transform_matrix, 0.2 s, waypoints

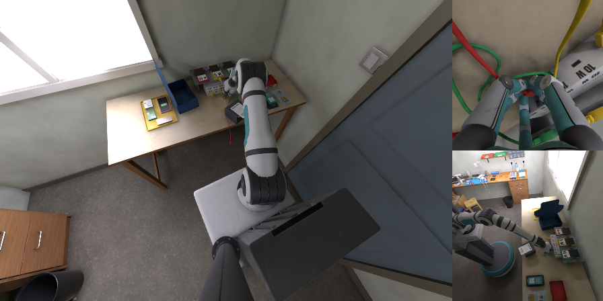R 808 -263 873, 49 -6 -87, 83 -27 49, 11, tips 0 -9 144, 8 -6 144, 12 6 144, -16 8 145, -10 -5 144. Base. Camera -1 157 1666, 42 -21 -89, -44 -90 0
matrix: 0.264 0.832 0.488 0.808 0.962 -0.267 -0.065 -0.263 0.077 0.487 -0.870 0.873; gripper: 0.011; thumb: 0.000 -0.009 0.144; index: 0.008 -0.006 0.144; middle: 0.012 0.006 0.144; ring: -0.016 0.008 0.145; little: -0.010 -0.005 0.144
base: 0.000 0.000 0.000

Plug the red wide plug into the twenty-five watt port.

matrix: 0.255 0.835 0.488 0.810 0.964 -0.260 -0.060 -0.262 0.076 0.486 -0.871 0.874; gripper: 0.000; thumb: 0.000 -0.006 0.141; index: 0.001 0.000 0.138; middle: 0.003 0.000 0.138; ring: -0.005 0.000 0.138; little: -0.001 0.000 0.138
